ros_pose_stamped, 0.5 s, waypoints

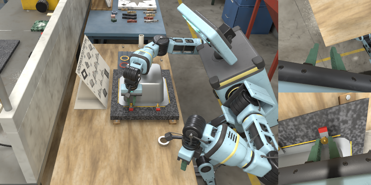R 578 5 87, 0 -6 -100, 100 -1 0, 19. L 371 486 190, 0 0 -100, -53 -85 0, 31. Base. Camera 608 1119 1076, -5 -77 -63, -100 4 3
right_pose: {position: {x: 0.5783, y: 0.0050, z: 0.0873}, orientation: {x: 0.710, y: 0.704, z: -0.021, w: 0.019}}
right_gripper: {position: 0.0189}
left_pose: {position: {x: 0.3711, y: 0.4858, z: 0.1901}, orientation: {x: 0.962, y: -0.274, z: 0.002, w: 0.000}}
left_gripper: {position: 0.0310}
base: {forward: 0.0000, left: 0.0000, turn_left: 0.000}

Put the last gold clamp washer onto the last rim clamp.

right_pose: {position: {x: 0.5784, y: 0.0049, z: 0.0764}, orientation: {x: 0.710, y: 0.704, z: -0.021, w: 0.020}}
right_gripper: {position: 0.0000}
left_pose: {position: {x: 0.3710, y: 0.4856, z: 0.1903}, orientation: {x: 0.962, y: -0.274, z: 0.002, w: 0.000}}
base: {forward: 0.0003, left: -0.0004, turn_left: 0.000}
